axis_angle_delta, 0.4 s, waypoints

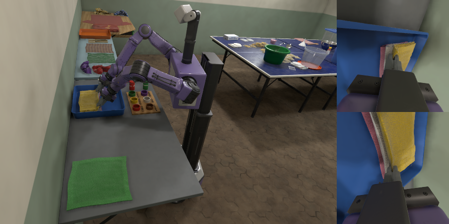R 629 -170 832, 63 12 -77, 76 14 64, 4. L 593 26 833, 63 12 -77, 76 14 64, 4. Base. Camera 365 1226 1632, -16 -81 -57, -99 12 11

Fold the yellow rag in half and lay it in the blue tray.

right position: -0.2 0.0 -0.1; rotation: -0.12 -0.99 -0.02 0.1; gripper: 0.0
left position: -0.1 0.0 -0.2; rotation: 0.68 -0.68 -0.26 0.2; gripper: 0.1
base: 0.0 0.0 0.0
